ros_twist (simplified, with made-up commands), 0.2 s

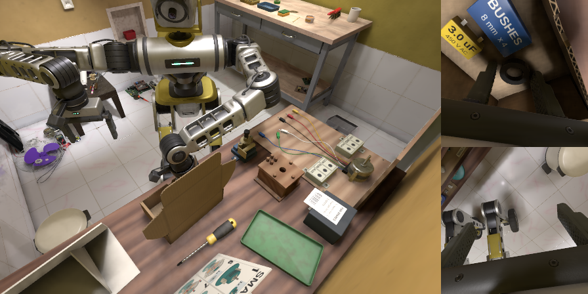R 320 -285 154, 0 0 -100, 0 -100 0, 110. L 475 4 19, 4 21 -98, -99 16 0, 47. Base. Camera 867 8 647, -67 12 -73, 15 99 2

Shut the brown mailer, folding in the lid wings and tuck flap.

right_twist: {linear: {x: 0.084, y: 0.068, z: 0.030}, angular: {x: 0.00, y: 0.00, z: -0.26}}
right_gripper: {position: 0.110}
left_twist: {linear: {x: 0.004, y: -0.009, z: 0.126}, angular: {x: -0.09, y: -0.26, z: 0.18}}
left_gripper: {position: 0.047}
cmd_vel: {linear: {x: 0.000, y: 0.000}, angular: {z: 0.00}}
